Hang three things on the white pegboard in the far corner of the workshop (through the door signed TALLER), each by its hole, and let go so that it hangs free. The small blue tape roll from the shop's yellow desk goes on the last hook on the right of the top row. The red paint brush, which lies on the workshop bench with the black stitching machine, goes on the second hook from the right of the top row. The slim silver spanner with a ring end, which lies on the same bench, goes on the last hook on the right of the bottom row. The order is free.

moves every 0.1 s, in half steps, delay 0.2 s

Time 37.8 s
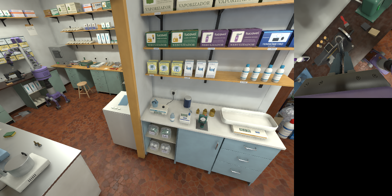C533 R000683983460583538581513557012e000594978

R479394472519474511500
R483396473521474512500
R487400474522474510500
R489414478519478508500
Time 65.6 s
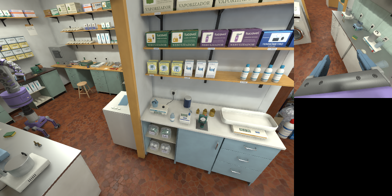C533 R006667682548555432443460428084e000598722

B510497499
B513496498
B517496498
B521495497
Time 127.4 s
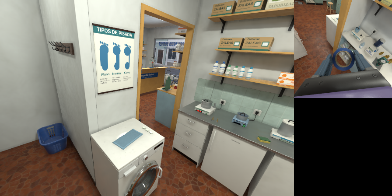C521 R463603832493555417410461482066e420538902

B509497500
B514496500
B519495500
B523493500
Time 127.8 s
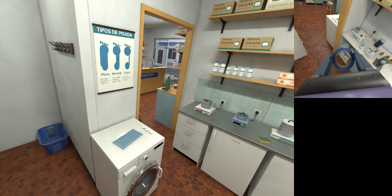C521 R465603830493555417410461482066e421538900

B527492500
B531491499
B535490499
B539488500
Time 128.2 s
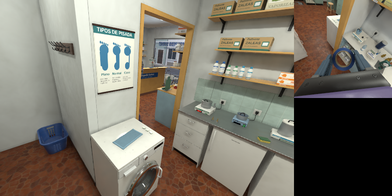C521 R471603818493555417410461482066e428538888

B543487500
B547487500
B550486499
B553485499
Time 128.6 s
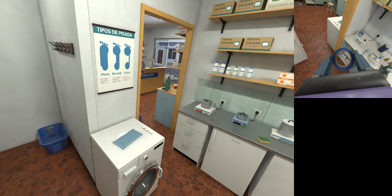C521 R479603803493555417410461482066e434538876

B556483499
B559482500
B561482500
B563482499
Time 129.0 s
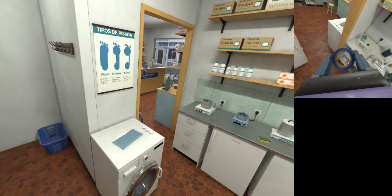C521 R492603778493555417410461482066e449538848

B566481499
B567481500
B569480500
B570479499
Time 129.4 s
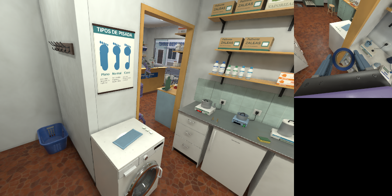C521 R504603755493555417410461482066e459538829

B571479499
B572479499
B571479499
B571479499
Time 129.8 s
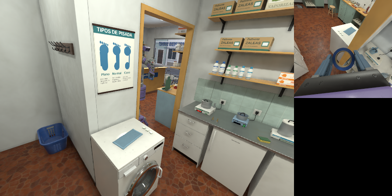C521 R519603726492555417410461482066e474538801

B571480500
B571480500
B570480499
B568480499
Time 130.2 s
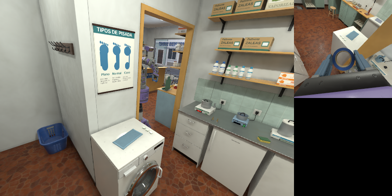C521 R534603698492555417410461482066e489538772

B567480499
B564481500
B563482500
B561482499
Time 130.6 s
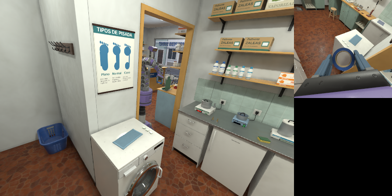C521 R548603670492555417410461483066e504538744

B558483499
B555484500
B552485500
B549486499
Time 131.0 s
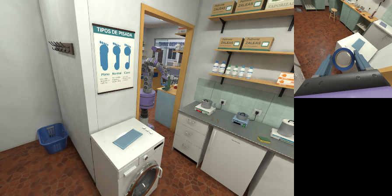C521 R562603643492555417410461483066e520538714

B546487499
B543488500
B538489500
B533490500
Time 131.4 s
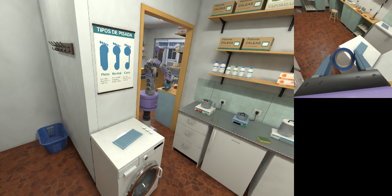C521 R571603626492555417410461483066e528538699

B530491499
B526492499
B522493500
B517495500
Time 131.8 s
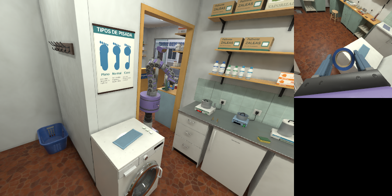C521 R579603611492555417410461483066e536538682

B513497500
B508498500
hold
B502499500
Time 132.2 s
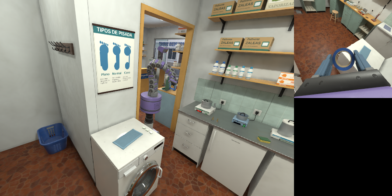C521 R581603606492555417410461483066e539538677

B506500500
B511500500
B517499500
B522499500
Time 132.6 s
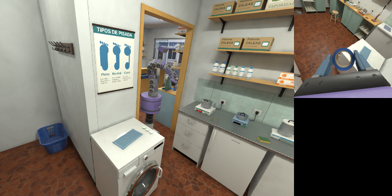C521 R582603604492555417410461483066e540538676

B527499500
B532499500
B536499500
B541498500
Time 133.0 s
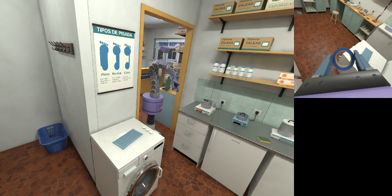C521 R589603597492555417410461483066e546538669

B545498500
B549498500
B552498500
B557498500
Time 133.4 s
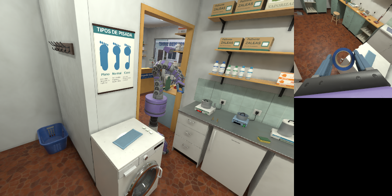C521 R602603583492555417410461483066e558538655

B560498500
B562498500
B565497500
B568497500
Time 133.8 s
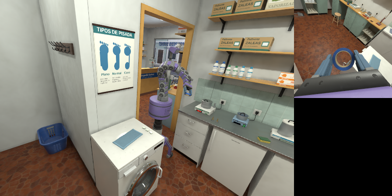C521 R619603564492555417410461483066e574538637

B569497500
B571498500
B573498500
B574497500
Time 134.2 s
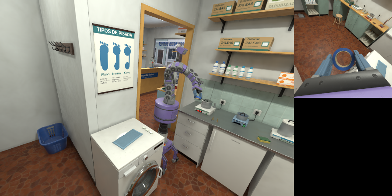C521 R639603541492555417410461483066e594538615

B573497500
B573497500
B574497500
B572497500
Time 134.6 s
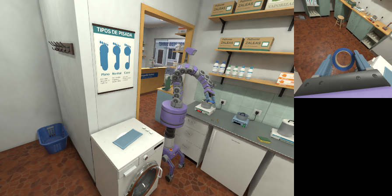C521 R663603514492555417410461483066e621538585

B573497500
B571497500
B569498500
B567498500
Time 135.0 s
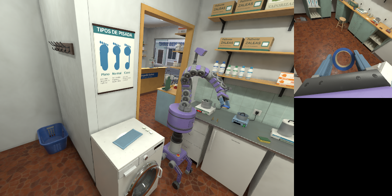C521 R681603493492555417410461483066e637538567

B565498500
B562497500
B559497500
B556498500
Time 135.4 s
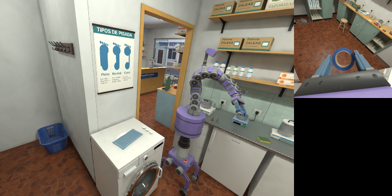C521 R701603471492555417410461483066e657538545

B553498500
B548498500
B544499500
B540499500
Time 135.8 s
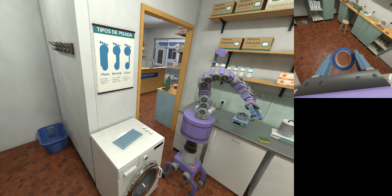C521 R717603453492555417410461483066e673538526

B536499500
B531498500
B526499500
B521499500
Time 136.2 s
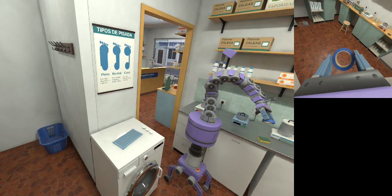C521 R729603439492555417410461483066e687538510

B516499500
B511499500
B506500500
hold
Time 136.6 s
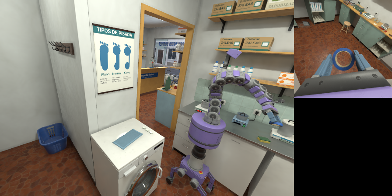C521 R734603433492555417410461483066e692538505

B503500500
B506500500
B510500500
B514499500
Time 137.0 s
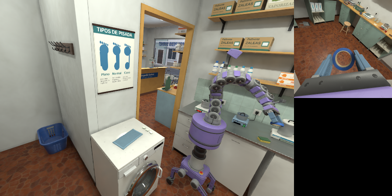C521 R735603433492555417410461483066e693538504

B518499500
B521499500
B524499500
B528498501
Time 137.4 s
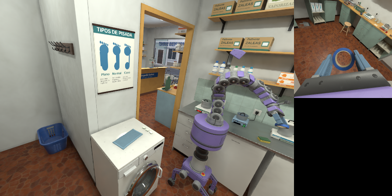C521 R739603428492555417410461483066e697538499

B531498501
B534498500
B537499500
B541498500
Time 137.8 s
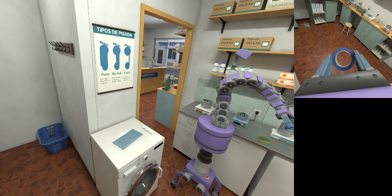C521 R748603418492555417410461483066e704538490

B543498500
B547498500
B549498500
B552497501
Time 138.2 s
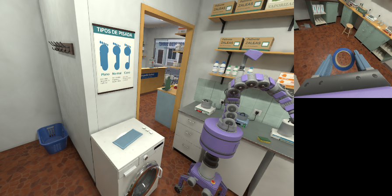C521 R760603404492555417410461483066e716538477

B554497501
B556497500
B559497500
B561497500
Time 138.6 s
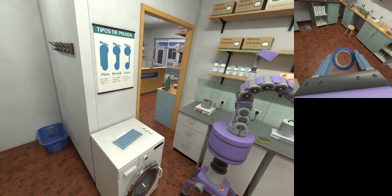C521 R777603385492555417410461483066e735538455

B563497500
B566497501
B567497501
B567497500
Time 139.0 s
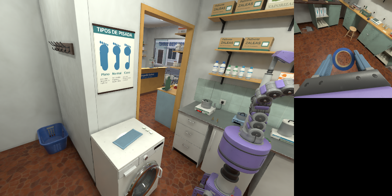C521 R793603367492555417410461483066e749538440

B570496500
B571496500
B571496501
B573497501
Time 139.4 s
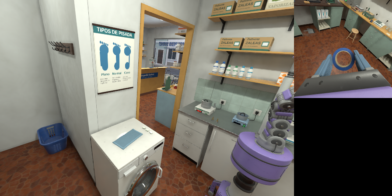C521 R814603344492555417410461483066e768538417

B575497500
B575496500
B576496501
B575496501
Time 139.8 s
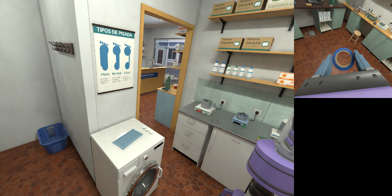C521 R835603319492555417410461482066e790538393

B576496500
B576496500
B575497500
B575497501
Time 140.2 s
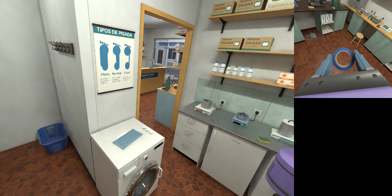C521 R857603294492555417410461482066e812538368

B574496501
B575496500
B573496500
B573496501
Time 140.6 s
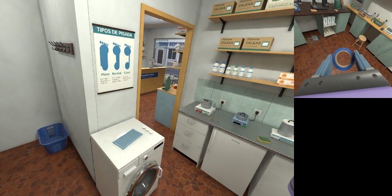C521 R879603270493555417410461482066e834538343

B570497501
B569497500
B568497500
B566497500
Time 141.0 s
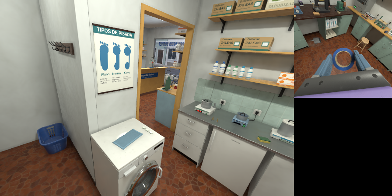C521 R900603246493555417410461482066e855538320

B565497500
B562496501
B561497501
B558497500
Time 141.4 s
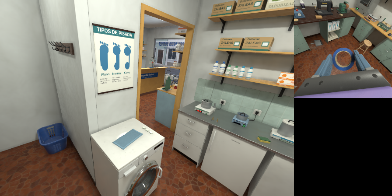C521 R920603225493555417410461482066e874538298

B556497500
B553497500
B551498500
B548498501
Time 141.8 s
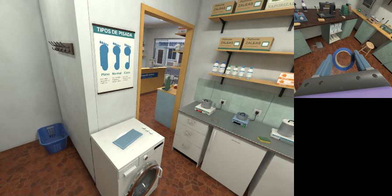C521 R937603205493555417410461482066e892538278

B546498501
B543498500
B539498500
B536498500
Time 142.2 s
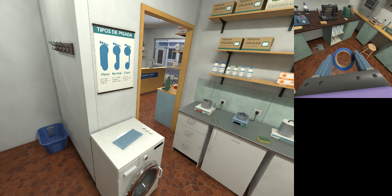C521 R952603188493555417410461482066e909538259

B533498500
B530498500
B527499500
B523499500
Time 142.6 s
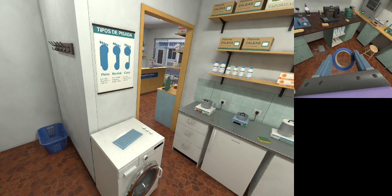C521 R962603177493555417410461482066e919538247

B520499500
B517499500
B513499500
B509500500
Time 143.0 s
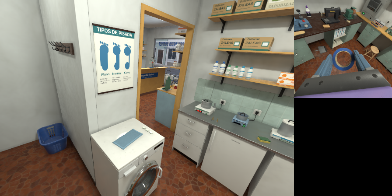C521 R968603171493555417410461482066e924538242

B506500500
hold
hold
hold
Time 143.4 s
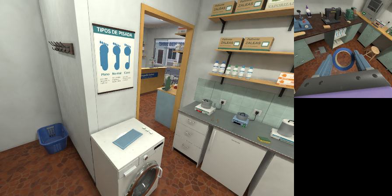C521 R970603168493555417410461482066e927538239

hold
hold
B501500500
B505501500
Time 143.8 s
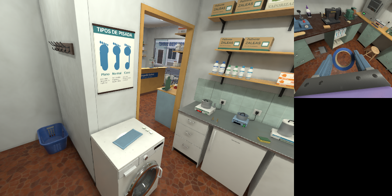C521 R970603168493555417410461482066e927538239

B510502500
B516503500
B521503500
B527504500
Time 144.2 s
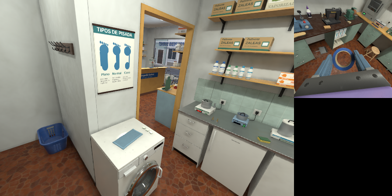C521 R972603166493555417410461482066e929538237

B532505500
B538506499
B542507499
B546508500
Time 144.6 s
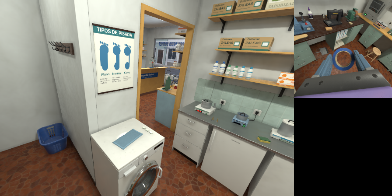C521 R984603157493555417410461482066e941538228

B550508500
B554508499
B559509499
B562510500
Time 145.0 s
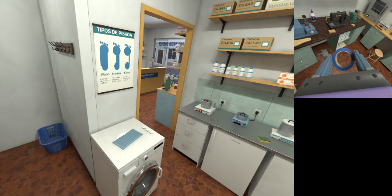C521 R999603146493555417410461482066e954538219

B564510500
B566511499
B569511499
B570511500
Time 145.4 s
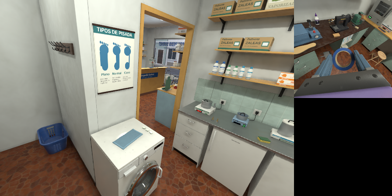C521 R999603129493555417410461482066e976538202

B571511500
B572512499
B572512499
B573512500
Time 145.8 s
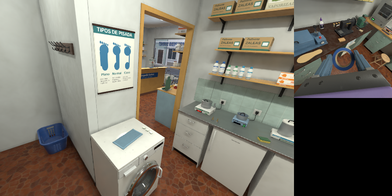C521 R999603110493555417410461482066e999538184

B572511500
B570511499
B569511499
B568511499
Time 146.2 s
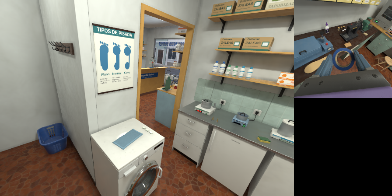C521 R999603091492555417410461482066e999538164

B566511500
B562510500
B560509499
B556509499
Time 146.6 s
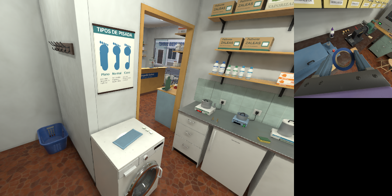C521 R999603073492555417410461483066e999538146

B552509500
B548508500
B544507500
B539506500
